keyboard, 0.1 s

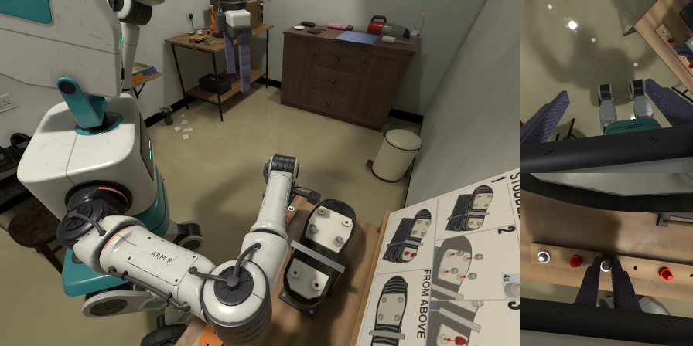R 50 628 395, -1 100 0, -52 0 -85, 18. L -64 273 677, 0 100 0, 36 0 -93, 128. Base. Camera 660, 0 70 72, 100 0 0

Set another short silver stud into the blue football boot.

R> r5 x8
